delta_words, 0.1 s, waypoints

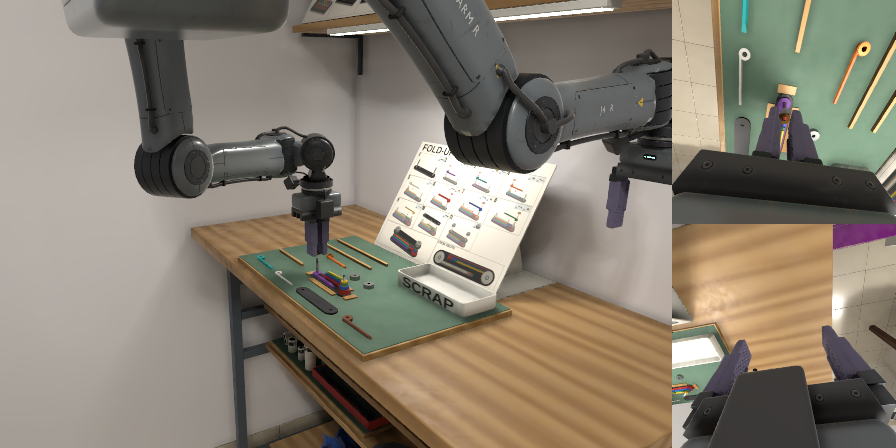R 466 228 780, 0 100 0, 51 0 -86, 94. L -40 373 1110, 0 100 0, 86 0 51, 14. Base. Camera 452, 0 28 96, 100 0 0

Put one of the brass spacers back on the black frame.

R right 0 L right 1 down 7 ccw 1 close 4 B500501500
